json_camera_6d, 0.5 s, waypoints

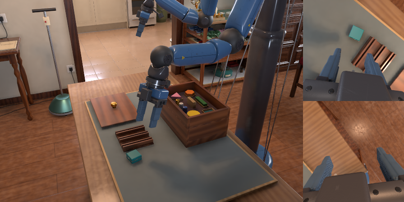R -67 -402 1542, -32 81 50, 9 -50 86, 94. L -18 68 917, -23 95 22, -74 -31 59, 52. Base. Camera 1436, -2 -87 -50
{"right": {"position": [-0.067, -0.402, 1.542], "rotation": [-0.944, -0.319, -0.080, 0.095, -0.496, 0.863], "gripper": 0.094}, "left": {"position": [-0.018, 0.068, 0.917], "rotation": [-0.632, 0.026, -0.775, -0.741, -0.315, 0.593], "gripper": 0.052}, "base": [0.000, 0.000, 0.000]}

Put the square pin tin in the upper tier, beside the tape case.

{"right": {"position": [-0.068, -0.402, 1.542], "rotation": [-0.944, -0.319, -0.080, 0.095, -0.497, 0.863], "gripper": 0.094}, "left": {"position": [-0.054, 0.116, 0.899], "rotation": [-0.764, -0.081, -0.640, -0.564, -0.398, 0.724], "gripper": 0.052}, "base": [0.000, 0.000, 0.000]}
